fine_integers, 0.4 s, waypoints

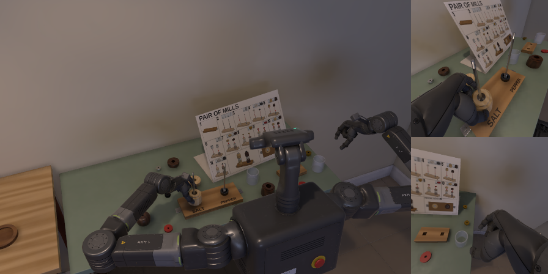R 370 -471 176, 12 37 -92, 95 -30 0, 30, tips 14 15 124, 15 78 125, 6 43 74, -10 40 66, -21 39 59. L 419 158 66, -23 -42 -88, -88 48 0, 32, tips 14 -16 124, 15 -80 125, 7 -45 62, -10 -43 56, -22 -42 51. Base. Camera -531 452 1164, 73 -27 -63, -36 -93 -2
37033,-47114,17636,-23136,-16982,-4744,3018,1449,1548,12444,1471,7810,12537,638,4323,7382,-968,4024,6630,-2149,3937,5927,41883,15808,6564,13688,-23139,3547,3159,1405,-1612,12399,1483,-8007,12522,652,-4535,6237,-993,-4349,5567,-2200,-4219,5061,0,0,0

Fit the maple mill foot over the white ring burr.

37041,-47102,17638,-23135,-16980,-4739,3002,1455,1558,12446,1473,7821,12537,639,4348,7361,-971,4037,6636,-2146,3871,5937,41924,15889,5646,13692,-23142,3548,1620,1509,-3102,12143,1614,-6537,12340,654,-4537,6229,-1023,-4287,5592,-2165,-4220,5052,-5,-10,1
